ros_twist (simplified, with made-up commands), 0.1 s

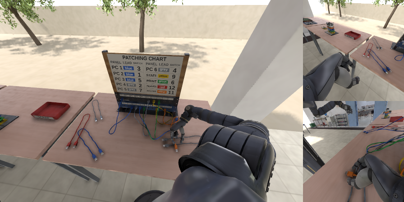R 243 -381 844, -57 40 -72, 57 82 0, 18, tips 15 24 125, 15 70 125, 6 43 74, -10 41 66, -22 40 59. L 446 334 993, 9 -64 -77, -99 -14 0, 17, tips 15 -24 124, 15 -69 126, 6 -44 74, -10 -41 66, -21 -39 60. Base. Head -40 42. Camera 115 -54 1473, 57 -48 -67, -64 -77 0

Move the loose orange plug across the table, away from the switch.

right_twist: {linear: {x: -0.009, y: 0.035, z: -0.042}, angular: {x: 0.00, y: 0.00, z: 0.00}}
right_gripper: {position: 0.017}
right_thumb: {thumb_x: 0.000, thumb_y: 0.000, thumb_z: 0.000}
right_index: {index_x: 0.000, index_y: 0.000, index_z: 0.000}
right_middle: {middle_x: 0.000, middle_y: 0.000, middle_z: 0.000}
right_ring: {ring_x: 0.000, ring_y: 0.000, ring_z: 0.000}
right_little: {little_x: 0.000, little_y: 0.000, little_z: 0.000}
left_twist: {linear: {x: 0.000, y: 0.000, z: 0.000}, angular: {x: 0.00, y: 0.00, z: 0.00}}
left_gripper: {position: 0.017}
left_thumb: {thumb_x: 0.000, thumb_y: 0.000, thumb_z: 0.000}
left_index: {index_x: 0.000, index_y: 0.000, index_z: 0.000}
left_middle: {middle_x: 0.000, middle_y: 0.000, middle_z: 0.000}
left_ring: {ring_x: 0.000, ring_y: 0.000, ring_z: 0.000}
left_little: {little_x: 0.000, little_y: 0.000, little_z: 0.000}
cmd_vel: {linear: {x: 0.000, y: 0.000}, angular: {z: 0.00}}
head: {pan: 0.00, tilt: 0.00}
